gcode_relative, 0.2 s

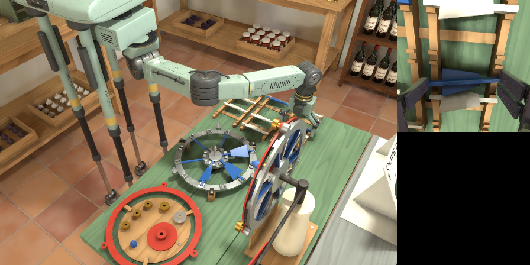R 803 190 22, 0 0 -100, 100 3 0, 114. Base. Camera 1052 -776 907, -44 58 -69, 82 56 -5

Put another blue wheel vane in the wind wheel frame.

G91 G1 X0.0 Y0.0 Z0.0 A0.0 B0.0 C0.0 S105.2
